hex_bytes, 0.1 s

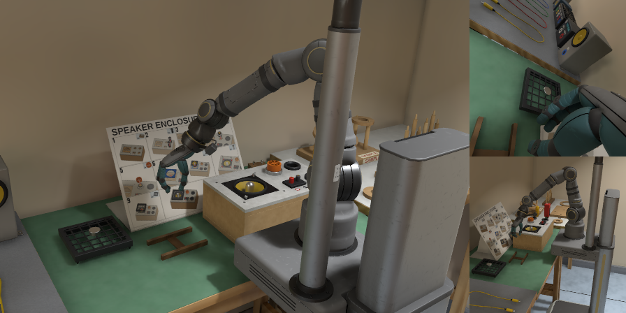R -130 555 1118, 5 100 -3, -100 5 -8, 20, tips 13 23 105, 20 56 106, 5 56 106. Base. Camera 729, 2 38 92, 100 -5 0

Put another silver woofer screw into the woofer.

7317957FF7C27EB8AAC05800800800800800800800800800800800800
